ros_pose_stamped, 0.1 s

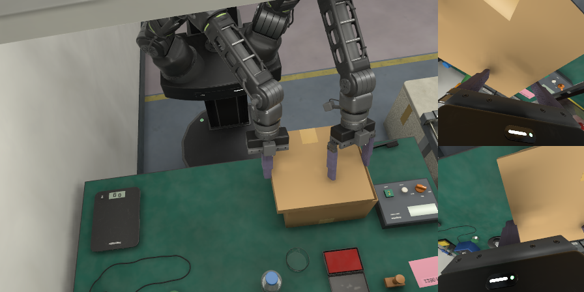R 571 103 1021, 38 -5 -92, 0 100 -6, 0. L 592 333 1027, 46 -3 -89, -33 92 -20, 109. Camera 1010 29 1969, -50 -5 -86, 9 99 -12
right_pose: {position: {x: 0.5713, y: 0.1032, z: 1.0211}, orientation: {x: -0.006, y: 0.981, z: -0.027, w: 0.193}}
right_gripper: {position: 0.0000}
left_pose: {position: {x: 0.5919, y: 0.3333, z: 1.0266}, orientation: {x: -0.188, y: 0.953, z: -0.061, w: 0.230}}
left_gripper: {position: 0.1090}

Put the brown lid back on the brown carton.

right_pose: {position: {x: 0.5714, y: 0.1416, z: 1.0216}, orientation: {x: -0.009, y: 0.981, z: -0.026, w: 0.193}}
right_gripper: {position: 0.0001}
left_pose: {position: {x: 0.5926, y: 0.3602, z: 1.0250}, orientation: {x: -0.194, y: 0.952, z: -0.069, w: 0.226}}
left_gripper: {position: 0.1077}
